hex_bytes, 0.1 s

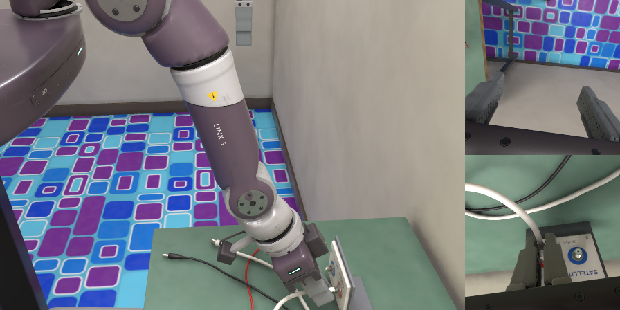R 125 550 458, 50 87 -1, -6 5 100, 11. L 18 292 883, 0 100 0, 2 0 100, 94. Base. Camera 1410, -1 55 83, 100 1 0

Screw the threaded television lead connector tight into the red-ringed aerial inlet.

80580180470E7F8891EA88057FF7FE800800800000800800800
